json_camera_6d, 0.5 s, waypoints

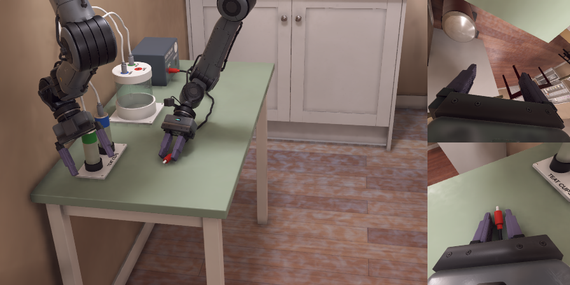R -135 37 1781, -32 88 -35, -90 -17 39, 31. L -308 49 1503, 45 89 -5, 89 -45 -8, 94. Base. Camera 1678, -5 -88 -48
{"right": {"position": [-0.135, 0.037, 1.781], "rotation": [-0.287, -0.445, -0.848, -0.904, -0.168, 0.394], "gripper": 0.031}, "left": {"position": [-0.308, 0.049, 1.503], "rotation": [0.097, 0.007, 0.995, 0.889, -0.449, -0.084], "gripper": 0.094}, "base": [0.000, 0.000, 0.000]}

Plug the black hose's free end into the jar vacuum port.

{"right": {"position": [-0.135, 0.030, 1.780], "rotation": [-0.289, -0.444, -0.848, -0.904, -0.166, 0.395], "gripper": 0.000}, "left": {"position": [-0.308, 0.049, 1.503], "rotation": [0.097, 0.007, 0.995, 0.889, -0.449, -0.084], "gripper": 0.094}, "base": [0.000, 0.000, 0.000]}
